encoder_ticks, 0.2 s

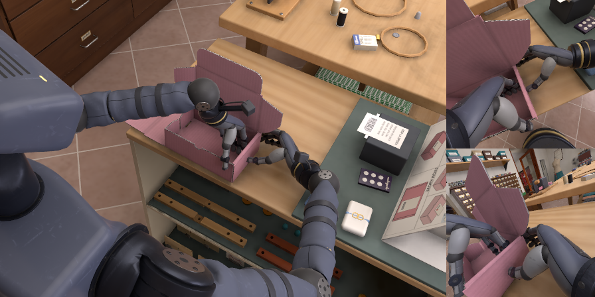R joints 38 30 -44 60 128 -48 -26, 610 -93 844, -21 88 -43, 93 31 18, 63, tips 16 7 125, 20 85 125, 4 85 125, -13 85 121, -27 87 109. L joints 55 9 -62 81 46 -82 68, 541 -70 857, -37 -31 -88, -92 0 39, 77, tips 13 -2 125, 22 -92 126, 4 -95 125, -13 -96 121, -27 -93 108. Torso joints 687. Base. Camera -100 -395 1800, 54 30 -78, 52 -86 3
2485,2385,1545,2735,3501,1501,1747,63,16,7,125,20,85,125,4,85,125,-13,85,121,-27,87,109,2677,2149,1344,2973,2573,1110,2820,77,13,-2,125,22,-92,126,4,-95,125,-13,-96,121,-27,-93,108,687,0,0,2048

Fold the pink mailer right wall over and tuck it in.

2480,2378,1543,2742,3500,1509,1747,48,22,18,124,22,77,125,4,84,125,-13,85,121,-27,87,109,2706,2103,1362,2879,2640,1068,2788,64,14,-6,126,30,-94,126,4,-95,125,-13,-96,121,-28,-96,106,687,0,0,2048
